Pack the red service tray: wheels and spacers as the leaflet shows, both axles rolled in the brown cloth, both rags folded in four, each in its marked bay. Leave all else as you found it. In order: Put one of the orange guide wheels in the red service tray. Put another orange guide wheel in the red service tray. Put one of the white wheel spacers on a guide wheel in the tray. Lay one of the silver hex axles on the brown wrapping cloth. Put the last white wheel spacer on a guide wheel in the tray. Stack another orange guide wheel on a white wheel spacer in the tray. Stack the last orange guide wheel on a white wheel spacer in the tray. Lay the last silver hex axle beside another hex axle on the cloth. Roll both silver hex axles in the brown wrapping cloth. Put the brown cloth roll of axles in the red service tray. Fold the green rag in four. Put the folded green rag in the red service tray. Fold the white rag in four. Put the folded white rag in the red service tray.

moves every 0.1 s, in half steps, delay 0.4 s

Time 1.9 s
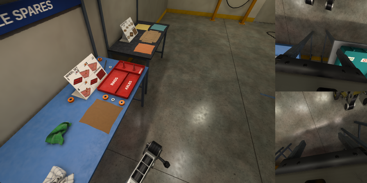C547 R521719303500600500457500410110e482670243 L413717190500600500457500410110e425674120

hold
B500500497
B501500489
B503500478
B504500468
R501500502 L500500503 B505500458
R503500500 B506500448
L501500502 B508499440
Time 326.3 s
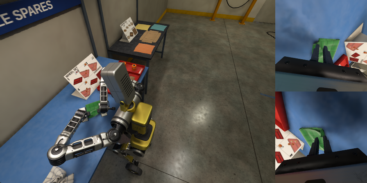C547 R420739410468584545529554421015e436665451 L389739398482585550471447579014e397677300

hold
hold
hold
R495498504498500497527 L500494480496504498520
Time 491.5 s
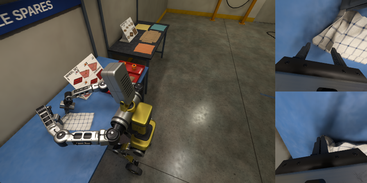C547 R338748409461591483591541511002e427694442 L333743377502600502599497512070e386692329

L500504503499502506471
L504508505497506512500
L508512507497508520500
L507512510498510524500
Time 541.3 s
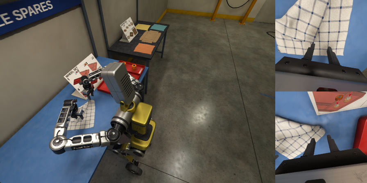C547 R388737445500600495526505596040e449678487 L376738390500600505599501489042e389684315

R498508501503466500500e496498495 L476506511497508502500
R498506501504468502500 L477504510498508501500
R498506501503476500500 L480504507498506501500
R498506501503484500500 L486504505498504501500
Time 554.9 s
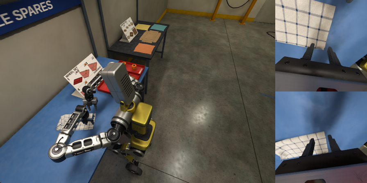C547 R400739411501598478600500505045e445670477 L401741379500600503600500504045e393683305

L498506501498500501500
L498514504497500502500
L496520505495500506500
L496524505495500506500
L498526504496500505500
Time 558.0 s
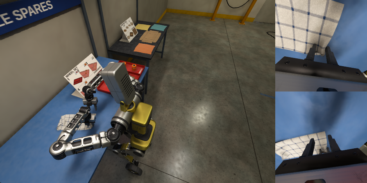C547 R400739411501598478600500505045e445670477 L399751380495600499600505504032e390687310

hold
hold
L493504498500500500490
L487504500500500503490
L487502500500500503490
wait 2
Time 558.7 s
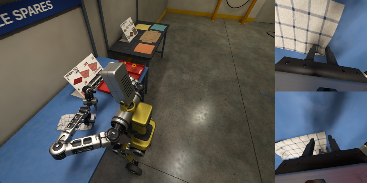C547 R400739411501598478600500505045e445670477 L399751380495600500600505504032e391687309

hold
hold
hold
L496504498500498500492
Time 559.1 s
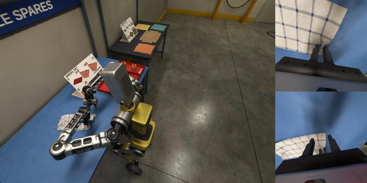C547 R400739411501598478600500505045e445670477 L397751380494600499600506504017e391687309

L489504499500498500492
L489504499500500500492
hold
L497504500
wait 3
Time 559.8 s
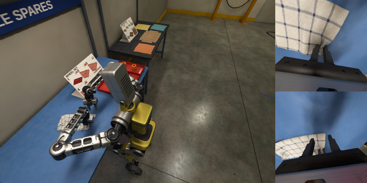C547 R400739411501598478600500505045e445670477 L395751380493600499600507504017e391687309

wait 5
L500504500500500500497
L500504500500500500504
L499506498500500500504
L500506500500500500504
L500506500
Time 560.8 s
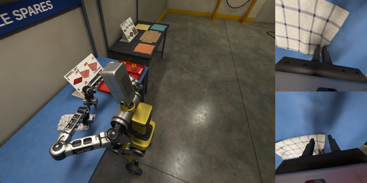C547 R400739411501598478600500505045e445670477 L395751380493600499600507504009e391687309

L500506500502500499504
hold
hold
R498502497504500502500 L500504500507500500500
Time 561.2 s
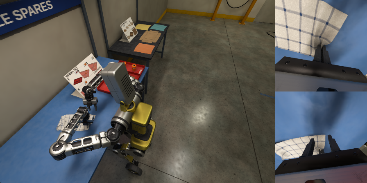C547 R400739411501598478600500505045e445670477 L395751380493600499600507504004e391687309

R497506492511502504500 L502500499514500502500
R498510484518502507500e488474461 L502498499521502501500
R498512484519500505500e486474455 L502496499528502501500
R498514481514500505500 L502494499531502501500
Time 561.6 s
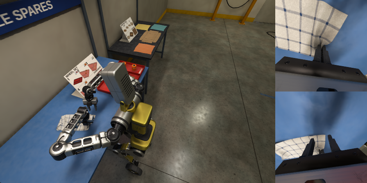C547 R400739411501598479600500505045e445670477 L395751380493600500600507504004e391687309

R498516481508502504500 L503492500530502502500
R499516486 L503492500524502502500
R499514488500500500500 L502496499517502499500
L500498500
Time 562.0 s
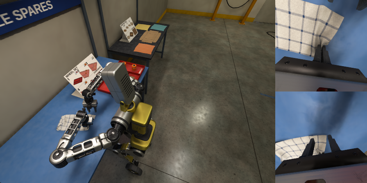C547 R399741408497600491600504505045e442666470 L395750379492598517600508505004e394689300

L500498500503500500500
hold
hold
hold
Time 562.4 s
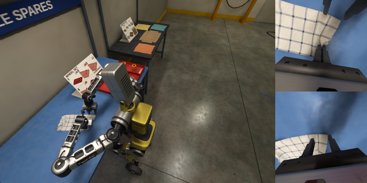C547 R399744405496600493600505504045e440666465 L396749379491594533600507505004e400692290

R503504500
R506508498
R509512498
R510514497500498500500
R508516497
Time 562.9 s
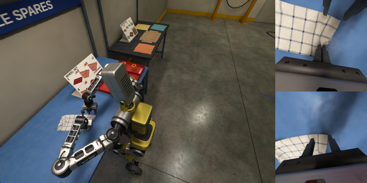C547 R399744405496600493600505504045e440666465 L396748379491594533600508505004e401693289

R504518499
R502516499
R500510500
R500504500
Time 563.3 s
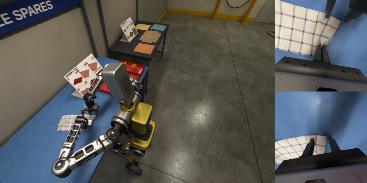C547 R401747404496600493600505505045e440667465 L396748379491594533600508505004e401693289

hold
hold
hold
R500502500
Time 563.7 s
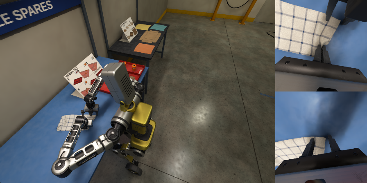C547 R401750404496600493600505505045e439668465 L396748379491594533600508505004e401693289

R500504500
R500506500
hold
R499502498
R499502498
R500504500
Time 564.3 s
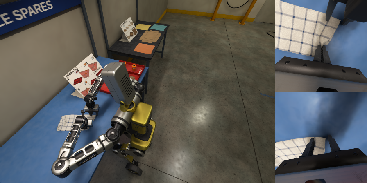C547 R401751404496600493600505505045e439668465 L396748379491594533600508505004e401693289

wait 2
R493502500500500500477
R483502501501500502500
R480502500501500504500
R489500499
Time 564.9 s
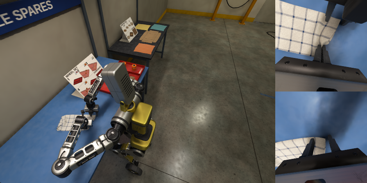C547 R401751404496600493600505505045e438669465 L396748379491594533600508505004e401693289

hold
hold
hold
hold
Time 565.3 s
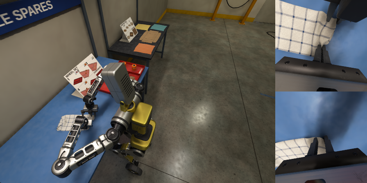C547 R399751404495600493600505505022e438669464 L396748379491594533600508505004e401693289

hold
R497502500500500500493
R489502499
R487502500500500500494
hold
R498504501500500500497
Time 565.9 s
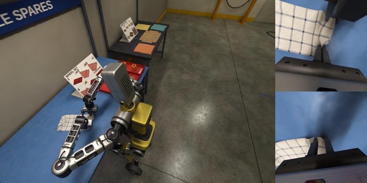C547 R398751404494600493600506505018e438669464 L396748379491594533600508505004e401693289

hold
R501508502502500499497
hold
R504514502500500497500
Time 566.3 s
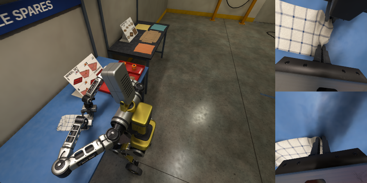C547 R396751403494600493600506505006e437670463 L396748379491594533600508505004e401693289

hold
R502508503 L498498501500502500500
R501502502503502498504 L496490501501508502500
R497492502503504500500 L493480500500510503500
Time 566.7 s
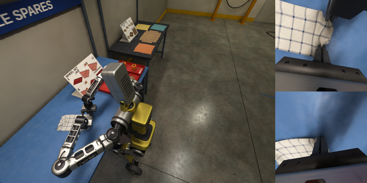C547 R396750403493600493600507505003e437669463 L396748379491594533600508505004e401693289

R494478502501502504500 L490474500500506503500
R491468502499502506500 L490472500501504504500
R491466502499502506500 L490470500501502504500
R490466500499502506500 L489468499501502504500
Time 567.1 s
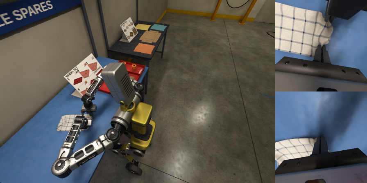C547 R396749403494600493600506504003e437669463 L395747379492594534600509501004e401692289

R490466500500502507500 L490470500501502504500
R490466500500502507500 L490470500501502504500
R491466502499502506500 L490470500501502504500
R491470502501502504500 L490474500
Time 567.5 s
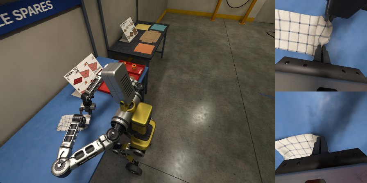C547 R394743404490599493599510502003e439666464 L393740379490593534599512499004e401691288

R493480500501500504500 L493480500500502503500
R496488498500500503500 L496488501
hold
hold
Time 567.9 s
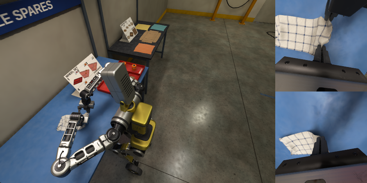C547 R392735404485599493599515501003e441663464 L391734379487593535599515497004e402689288

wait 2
R496484505501502504500 L500490503501500502500
R493466508500502507500 L498476507501502504500e499484506
R494458512500502510500 L493464510501504504500e497478510
R494456515500504510500 L491460515501504504500
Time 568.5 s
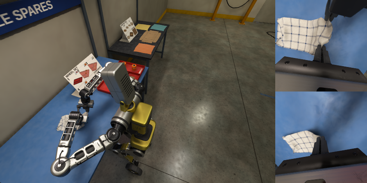C547 R391733404484598493599516501003e442661464 L390732380486593535599516497004e402688289

R492456516502506509500 L489458516501504504500
R495456516502504509500 L489456516502504506500
R495456516500504510500 L489456516502504506500
R493456518500504510500 L491456515502504506500
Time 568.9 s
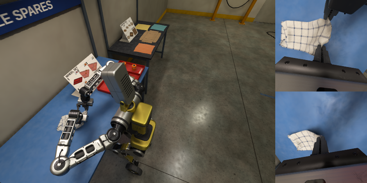C547 R390727405479598494598521499003e445658465 L389727381485592536598518495004e401685290

R492456516502504509500 L488456514502504506500
R492456516502504509500 L488456514502504506500
R492456516502506509500 L489456516501504504500
R493458518502506509500 L492456516502504506500
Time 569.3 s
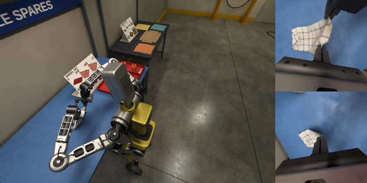C547 R389717409472596495596528496003e449654467 L387718384482591537597522493004e400681293

R495456516502504509500 L492456516502504506500
R496456518502504509500 L491456517502504506500
R499458521502504509500 L496458521502506506500e499474521
R503462523502506506500 L500462523502506506500
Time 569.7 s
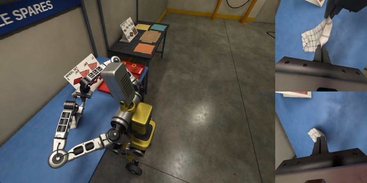C547 R387708413465594497594535493003e453650469 L384708388480590539596526490004e399677296

R507462525502506506500 L502462526502504506500
R506462528502506503500 L504462528504504505500
R508462530502504503500 L505462529504504505500
R509462528501504504500 L504462528504506505500
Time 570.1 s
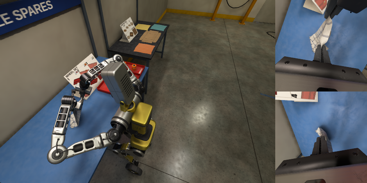C547 R386699416460592499591540491003e458647470 L383699391478589541595529488004e398673301

R509462528501506504500 L505462529504506505500
R509462528502506503500 L505462529504506505500
R508464527504506505500 L505462529504504505500
R508462527504506505500 L505462526504504505500
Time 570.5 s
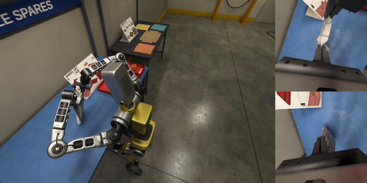C547 R388690423456590502589544487003e462645473 L384690397476587543593534485004e397668306

R508462527502504503500 L506462528502506506500
R508464527501504504500 L504464528
R507472522501504504500 L503472523502504503500
R505480516501504502500 L502480516
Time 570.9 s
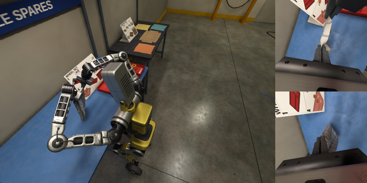C547 R390682429453588505587547484003e467643475 L385682404474585546591537482004e397664312

L502490506
L501496502
R500500500 L500500500
R500500500
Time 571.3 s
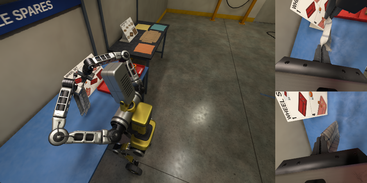C547 R391674434451587508585550482003e471642477 L386674410474583548589540479004e397660318

hold
hold
hold
hold
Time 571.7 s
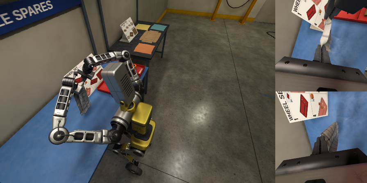C547 R392673435451587509585550482003e472642476 L386673410473583549589541479004e398660319

hold
hold
hold
hold
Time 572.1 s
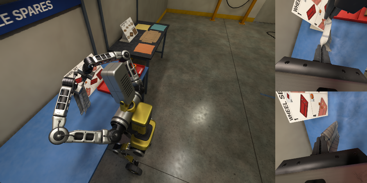C547 R392673435451587509585550482003e472642476 L386673410473583549589541479004e398660319

hold
hold
hold
hold
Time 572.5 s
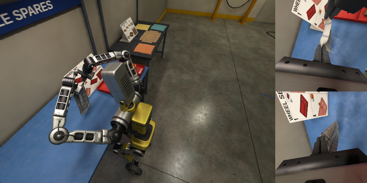C547 R392673435451587509585550482003e472642476 L386673410473583549589541479004e398660319

hold
hold
R506498508 L503498508500502500500
R511496517501502502500 L508496517
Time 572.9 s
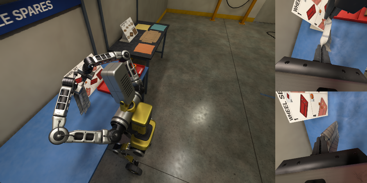C547 R392673435451587509585550482003e472642476 L386673410473583549589541479004e398660319

R517492525 L515496526503504500500e504490515
R520492530501504502500e528500514 L519494531
R523492533e529500515 L520492533503504500500
R523492533503504500500 L520492533504504499500
R522492531 L520494533504504499500
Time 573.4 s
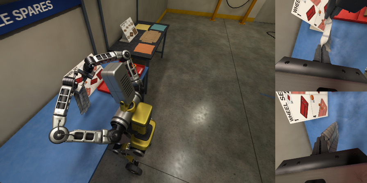C547 R393672437451587509585550481003e473642478 L387672412474583549589540478004e398659321

R522492531501504502500 L520494533503504500500
R521492534501504502500 L521492534503504500500
R521492534 L521492534503504500500
R522490531502504499500 L519494531504504499500
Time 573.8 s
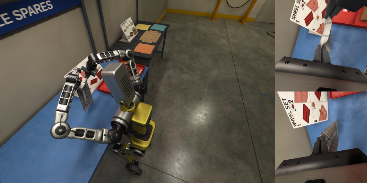C547 R398671444450586511584551480003e479642481 L391671419476582552588541477004e398657325

R523492533503504500500 L520494533
R522492531501504502500 L520494533503504500500
R521492534501504502500 L520494533503504500500
R523492533501504502500 L520494533504504499500
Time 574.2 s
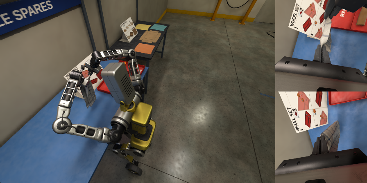C547 R402669451450586513583552478003e484644486 L395670426477581554588541475004e399655332

R522492531503504500500 L520494533
R522494531502504499500 L520494533503504500500
R523494533500504500500 L522496531503504500500
R524496532 L524496532
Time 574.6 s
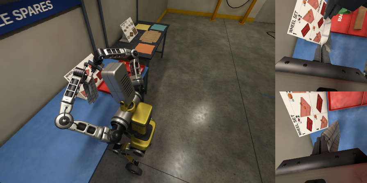C547 R406667457450585515582552477003e489646489 L399668433479580556587542474004e400654337

R526498530503502500500 L524498532503502498500
R526498530 L524500532504504499500
R525500529500502500500e529512511 L525500529
R526500530500502500500 L525498529502502499500
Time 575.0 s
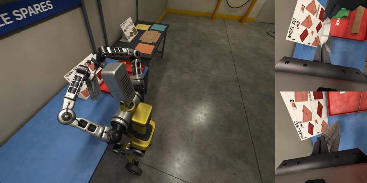C547 R412665465450585517581553475003e494649492 L404667441481578559587542473004e402653343

R526500530 L526498530502502499500
R526500530503502500500 L524500532503504500500
R528500529 L525500529503504500500
R526500530500502500500e511526517 L525500529503502498500
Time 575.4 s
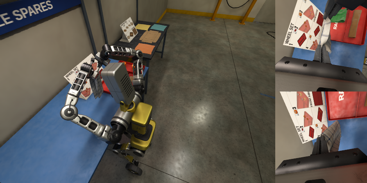C547 R417665472450585519581553474003e500652495 L409667448482577561586542472004e404652349

R526500530500504500500e509528518 L526500530503502498500
R524502532 L524500532
R526500530 L525500529503502500500
R528500529503502500500 L525500529503502500500
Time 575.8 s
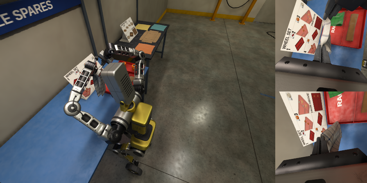C547 R423665479450584520580554474003e505656498 L415667454484577562586542471004e406651355

R525500529 L525500529502504499500
R526500530502502499500 L525498529503504498500
R526500530 L526498530
R526500530500502500500 L526500530503502500500
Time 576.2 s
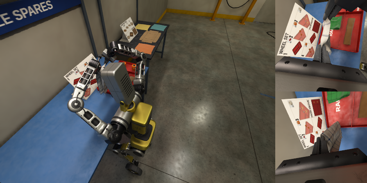C547 R429665485450584521580554473003e508661502 L421667461485576564586541471004e409651361

R526500530501504502500 L526500530503502500500
R526500530 L523500530502502499500
R525500529502502499500 L525500529502502499500
R526504528 L526504528504502499500
